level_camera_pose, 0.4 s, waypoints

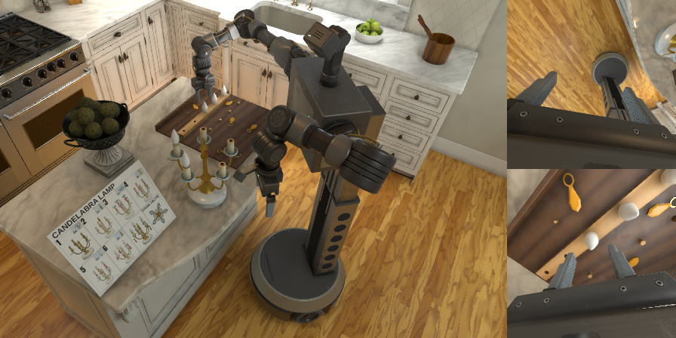R -212 1214 1655, 0 100 0, 85 0 53, 55. L 66 900 737, 0 100 0, -21 0 98, 110. Base. Camera 1341, 3 73 69, 100 -4 0
R447804664500600500585500553055 L516725434500600500479500598110 B500500500

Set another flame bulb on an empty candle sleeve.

R447814664500600500585500553049
